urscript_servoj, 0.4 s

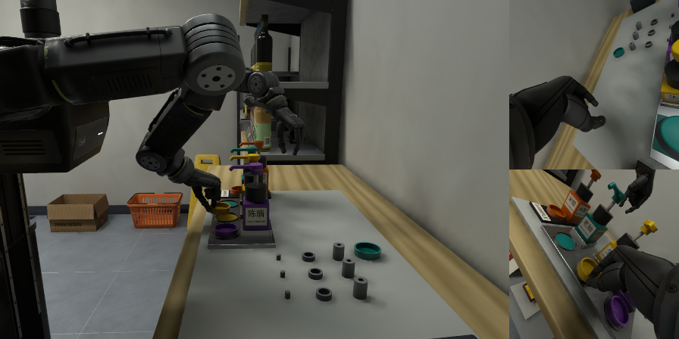R joints 102 2 -129 130 25 -75 131, 366 63 917, 16 11 -98, 91 37 19, 0, tips 13 36 105, 14 46 106, 5 38 53, -8 36 47, -18 35 43. L joints 101 49 -105 95 95 -45 2, 583 170 1034, 0 0 -100, -74 67 0, 11, tips 13 -22 104, 13 -56 106, 6 -36 62, -8 -34 56, -18 -33 50. Torso joints 749. Base. Camera 379 -780 1217, 11 96 -24, 99 -11 0
servoj([1.7834, 0.0301, -2.2561, 2.2661, 0.4407, -1.3144, 2.2805]) # right
rq_move(255) # right
set_thumb([0.013, 0.036, 0.105]) # right
set_index([0.014, 0.046, 0.106]) # right
set_middle([0.005, 0.038, 0.053]) # right
set_ring([-0.008, 0.036, 0.047]) # right
set_little([-0.018, 0.035, 0.043]) # right
servoj([1.7704, 0.8602, -1.8411, 1.6540, 1.6658, -0.7937, 0.0424]) # left
rq_move(219) # left
set_thumb([0.013, -0.022, 0.104]) # left
set_index([0.013, -0.056, 0.106]) # left
set_middle([0.006, -0.036, 0.062]) # left
set_ring([-0.008, -0.034, 0.056]) # left
set_little([-0.018, -0.033, 0.050]) # left
set_torso([0.749])
set_base([0.000, 0.000, 0.0000])

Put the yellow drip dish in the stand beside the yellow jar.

servoj([1.7909, 0.0324, -2.2681, 2.2302, 0.4596, -1.2726, 2.2383]) # right
set_thumb([0.015, 0.045, 0.102]) # right
set_index([0.016, 0.035, 0.102]) # right
set_ring([-0.009, 0.037, 0.047]) # right
set_thumb([0.012, -0.022, 0.104]) # left
set_middle([0.006, -0.037, 0.062]) # left
set_ring([-0.008, -0.034, 0.055]) # left
set_little([-0.017, -0.033, 0.049]) # left
set_base([0.000, 0.000, -0.0004])
